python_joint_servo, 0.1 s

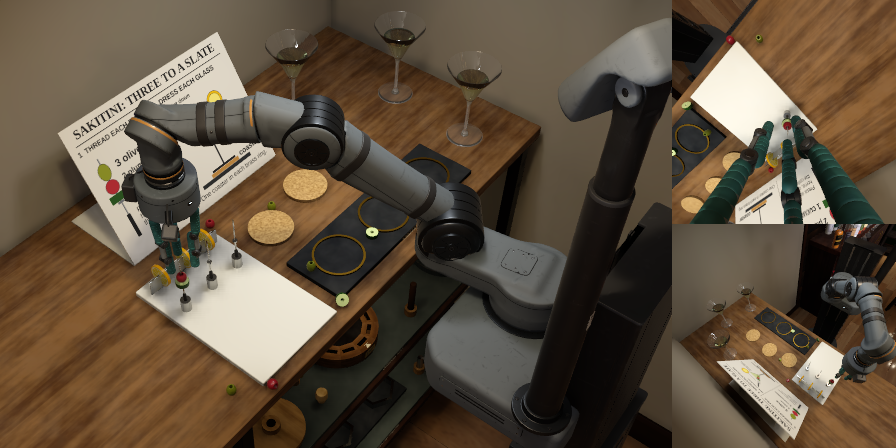R joints -8 -29 43 56 -31 98 7, 582 293 183, 0 -1 -100, 0 100 -1, 33. Torso joints 816. Camera -268 945 1369, 42 -54 -73, -78 -62 1
arm.servo_j([-0.145, -0.498, 0.751, 0.974, -0.533, 1.713, 0.122])
arm.gripper.move(0.033)
torso.move(0.816)

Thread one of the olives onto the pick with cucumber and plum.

arm.servo_j([-0.068, -0.711, 0.668, 1.129, -0.496, 1.628, 0.295])
torso.move(0.818)
